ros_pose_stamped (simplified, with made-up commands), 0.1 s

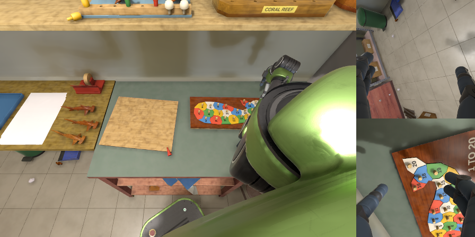R 386 -797 144, 0 0 -100, -74 68 0, 91, tips 0 -55 146, 12 54 147, -12 54 147. L 189 525 3, 59 14 -80, -72 -36 -60, 126, tips 0 75 145, 12 -74 147, -12 -74 147. Base. Head -32 56. Camera 92 -40 819, 47 -29 -83, -53 -85 0
right_pose: {position: {x: 0.3855, y: -0.7969, z: 0.1435}, orientation: {x: 0.403, y: -0.915, z: 0.000, w: 0.003}}
right_gripper: {position: 0.0912}
right_thumb: {thumb_x: 0.0000, thumb_y: -0.0546, thumb_z: 0.1459}
right_index: {index_x: 0.0115, index_y: 0.0539, index_z: 0.1467}
right_middle: {middle_x: -0.0115, middle_y: 0.0535, middle_z: 0.1470}
left_pose: {position: {x: 0.1886, y: 0.5252, z: 0.0027}, orientation: {x: -0.793, y: 0.518, z: -0.221, w: 0.231}}
left_gripper: {position: 0.1261}
left_thumb: {thumb_x: 0.0000, thumb_y: 0.0752, thumb_z: 0.1454}
left_index: {index_x: 0.0115, index_y: -0.0741, index_z: 0.1465}
left_middle: {middle_x: -0.0115, middle_y: -0.0741, middle_z: 0.1465}
base: {forward: 0.0000, left: 0.0000, turn_left: 0.000}
head: {pan: -0.557, tilt: 0.977}

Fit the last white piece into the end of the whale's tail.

right_pose: {position: {x: 0.3514, y: -0.7559, z: 0.1762}, orientation: {x: 0.395, y: -0.919, z: -0.003, w: -0.001}}
right_gripper: {position: 0.0922}
right_thumb: {thumb_x: 0.0000, thumb_y: -0.0552, thumb_z: 0.1459}
right_index: {index_x: 0.0115, index_y: 0.0547, index_z: 0.1465}
right_middle: {middle_x: -0.0115, middle_y: 0.0543, middle_z: 0.1469}
left_pose: {position: {x: 0.1886, y: 0.5250, z: 0.0027}, orientation: {x: -0.793, y: 0.518, z: -0.221, w: 0.231}}
base: {forward: 0.0001, left: 0.0001, turn_left: 0.000}
